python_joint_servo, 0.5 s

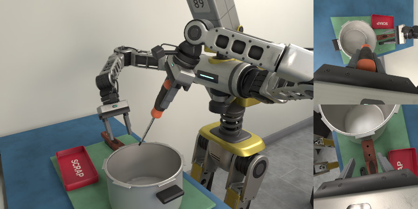R joints 101 44 -106 102 -65 60 -42, 446 -98 170, -2 45 -89, 100 3 -1, 66. L joints 125 56 -93 114 -64 78 43, 402 146 369, 28 -38 -88, -37 -89 27, 35. Torso joints 462. Base. Camera 766 728 611, -47 -81 -35, -86 52 -3
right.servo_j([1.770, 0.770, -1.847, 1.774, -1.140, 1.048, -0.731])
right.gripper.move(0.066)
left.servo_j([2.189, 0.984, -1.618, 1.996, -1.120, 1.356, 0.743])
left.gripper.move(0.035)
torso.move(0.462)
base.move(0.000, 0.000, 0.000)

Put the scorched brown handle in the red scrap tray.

right.servo_j([1.730, 0.785, -1.823, 1.724, -1.105, 1.036, -0.809])
left.gripper.move(0.025)
